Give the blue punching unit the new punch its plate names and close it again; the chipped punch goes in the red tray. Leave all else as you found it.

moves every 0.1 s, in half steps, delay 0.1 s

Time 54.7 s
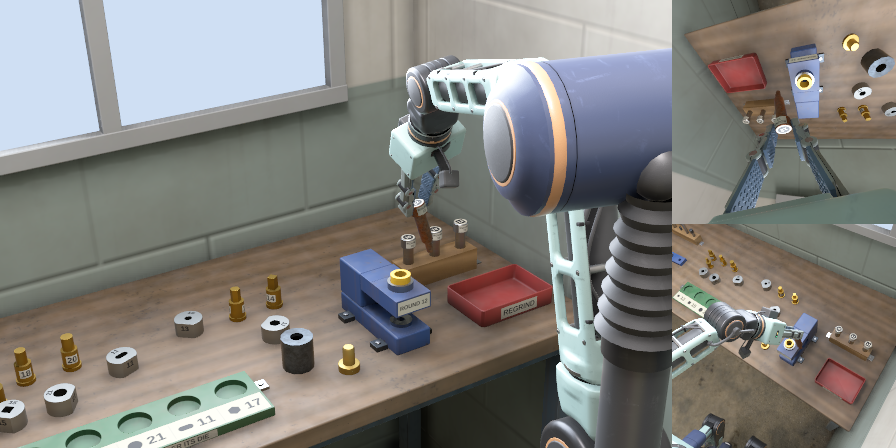C525 R534654592498585552427534441027e560582471

R578510555498448451500
R575514553496448450500
R567522549494448452500
R558532543492448451500
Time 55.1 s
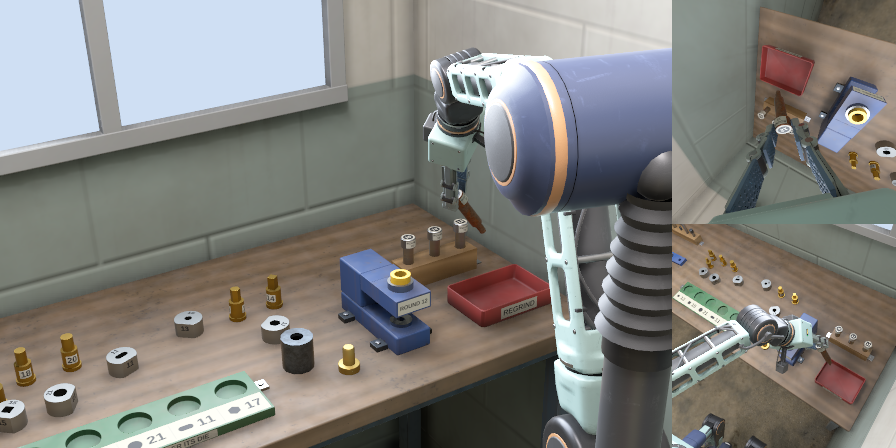C525 R548657602507586550465549420027e560586482

R549540537490448451500
R539550529488448452500
R530560521485448454500
R521570515483448454500
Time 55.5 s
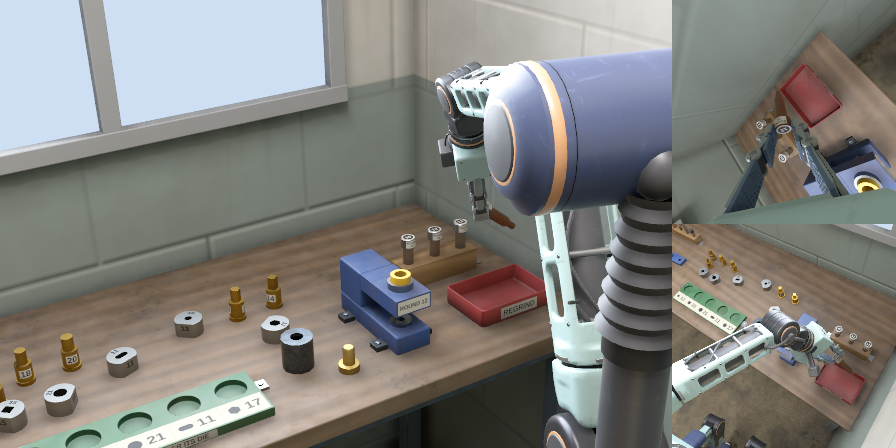C525 R557668609518587547516544412027e560591492

R512578509481450455500
R505582503480452457500
R502576500483458464500
R500556498487468475500
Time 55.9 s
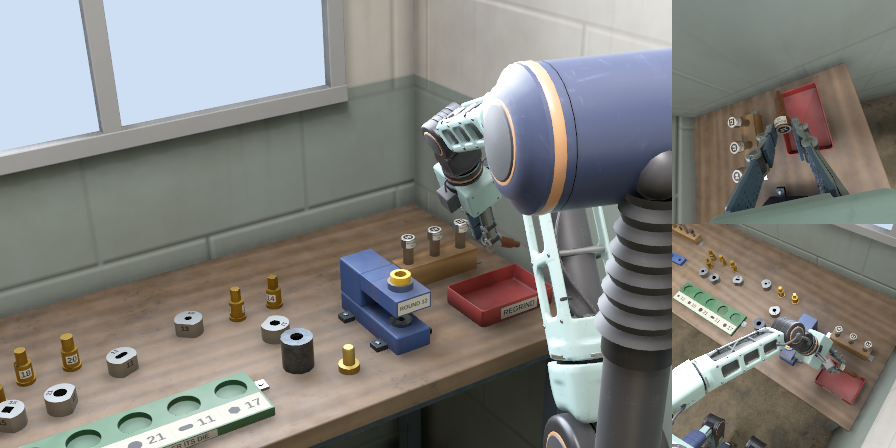C525 R559688610530585543560518422027e557596500

R498532500491480484500
R498514498495492493500
R498502498498498498500
hold
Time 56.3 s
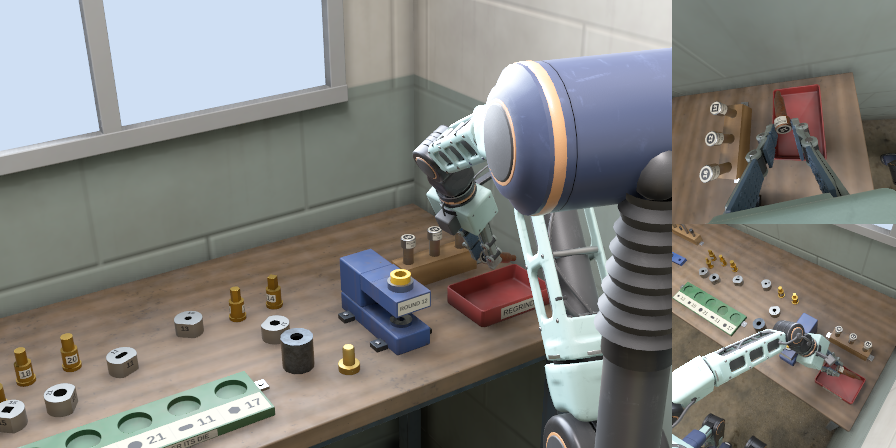C525 R559691610531585542566512426027e556598502

hold
hold
R500500500
R498512500
R498526500
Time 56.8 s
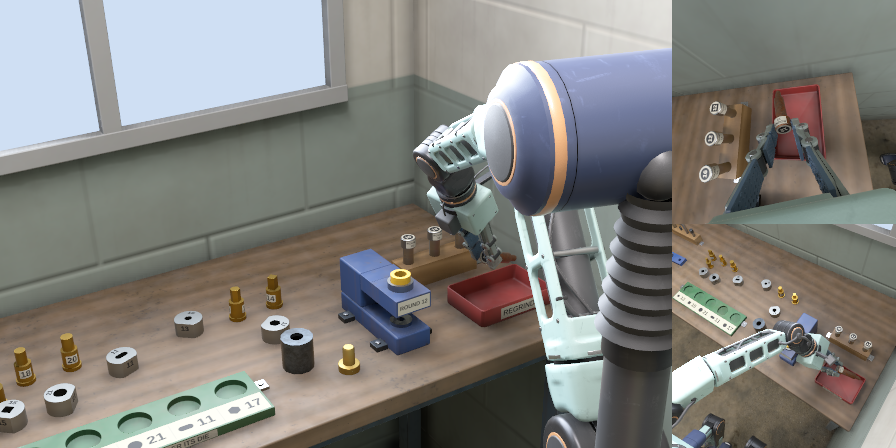C525 R559692610531585542566512426027e556598502

R495542497502500498500
R493548496
R493542496
R497532495
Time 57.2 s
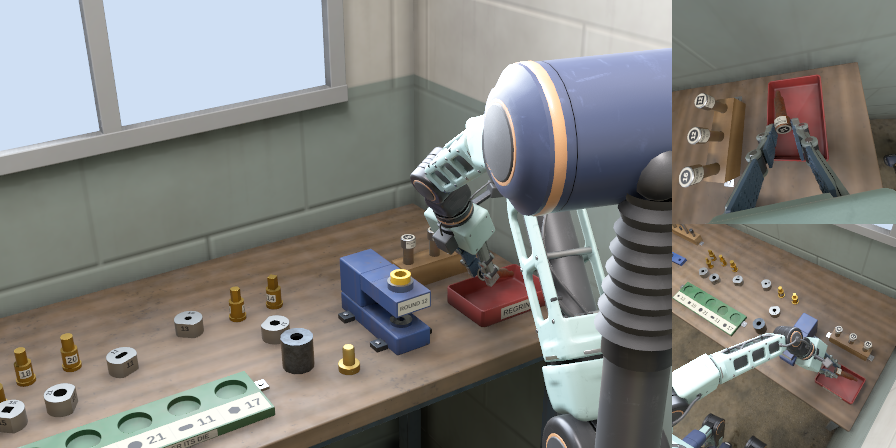C525 R557701609532585542566512426027e553601505

R497526495
R495524495
R495524497
R496522497
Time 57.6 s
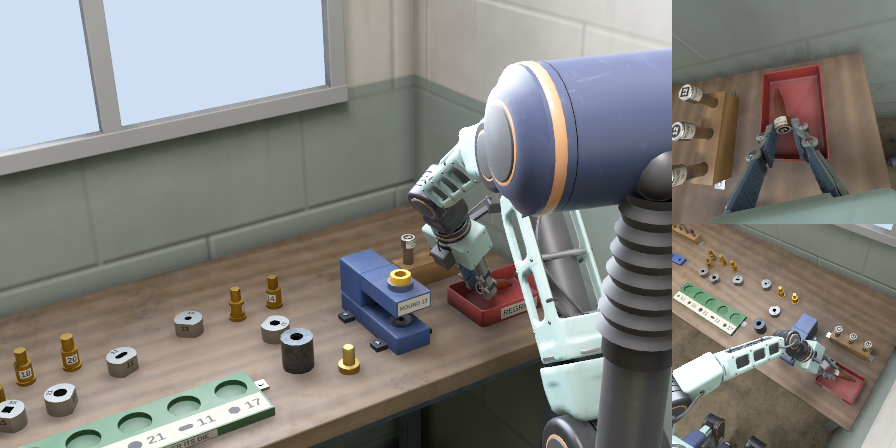C525 R556707609532584543566512426027e551602506

R500514498
hold
hold
hold
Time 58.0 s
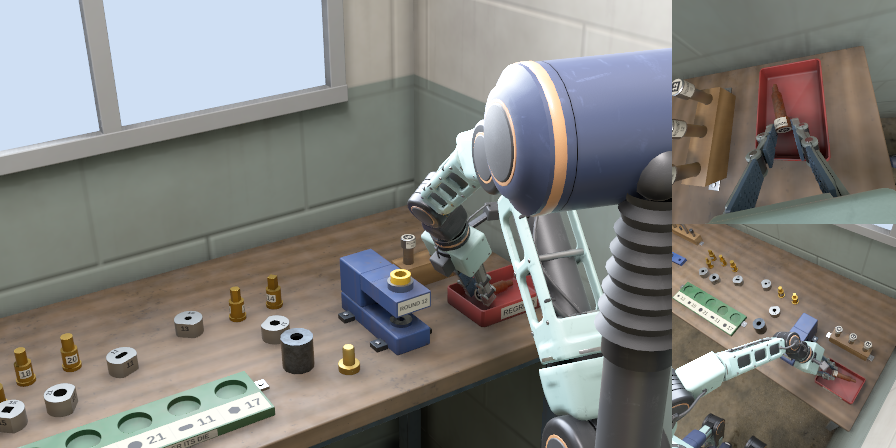C525 R557709608532585543566512426027e551603507

R500500500500500500510
hold
hold
hold
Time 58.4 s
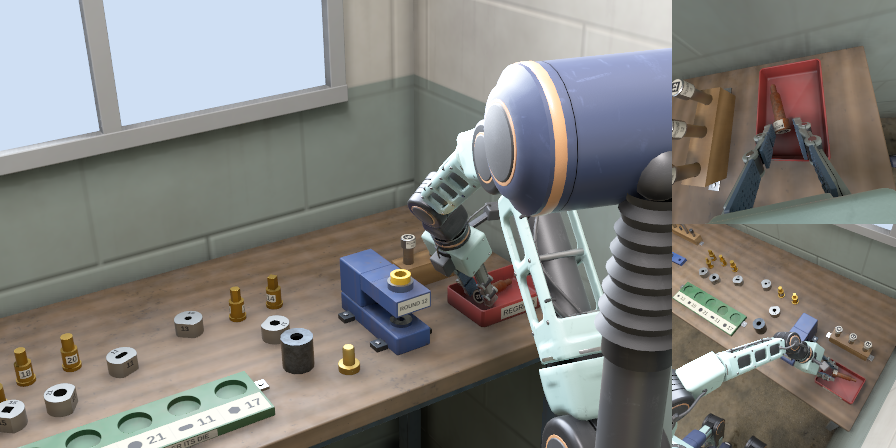C525 R557709608532585543566512426037e551603507

R498498500
R498484498
R496464497
R496440499501504504500
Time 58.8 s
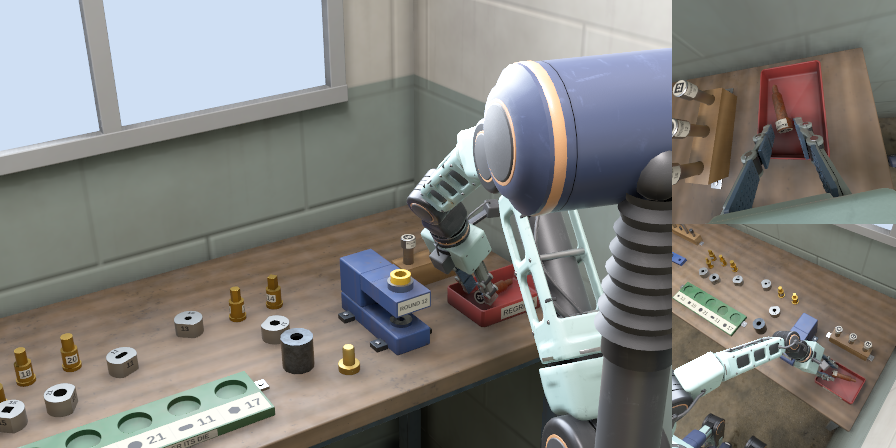C525 R556705608532585543566513426037e552601505

R495426503504510509500
R494430509512526521500
R491444514519542535500
R492452521522550541500
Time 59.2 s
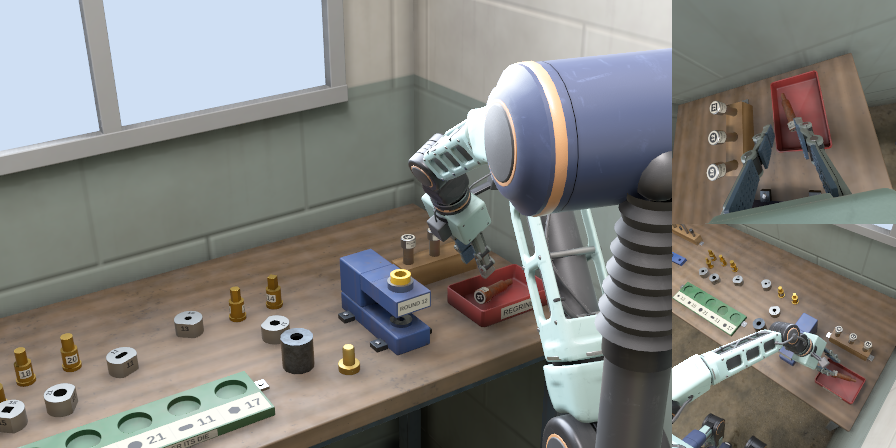C525 R555691610527586544548528417037e555597500

R491452523521552545500
R491458525519552545500
R490466527517550545503
R488474528515550546500
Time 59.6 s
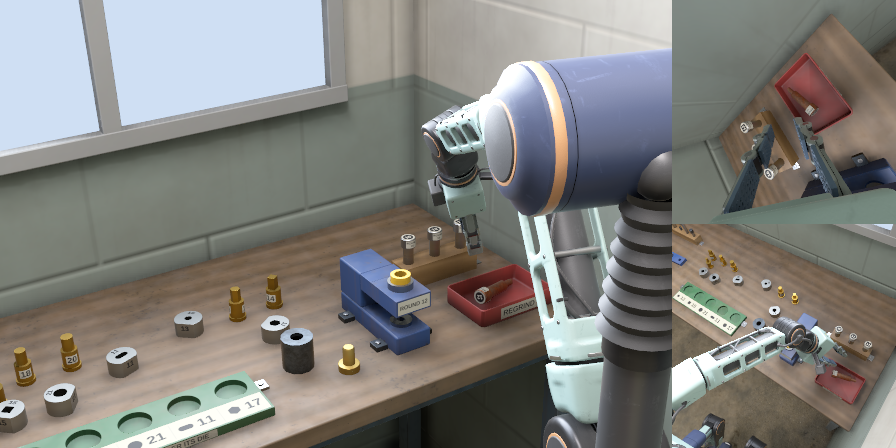C525 R552681615516586548500549413040e557596499

R487478532513550546500
R484486536511550545500
R482492537510550547500
R479500541508550549500
